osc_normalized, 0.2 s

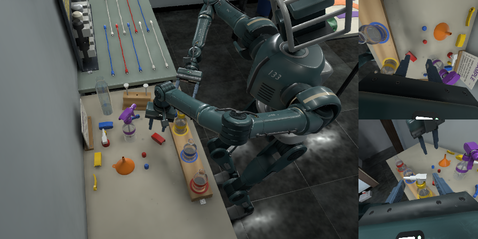R 379 -135 220, 46 80 -38, 87 -50 -1, 72. L 531 -8 199, 15 -2 -99, 93 -33 15, 42. Base. Camera 660 657 1087, -20 -60 -78, -96 26 4

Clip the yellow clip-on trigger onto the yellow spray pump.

[0.000, 0.000, 0.000, 0.000, 0.000, 0.000, -0.31, 0.133, 0.140, -0.078, -0.126, -0.023, 0.640, 0.24, 0.000, 0.000, 0.000]
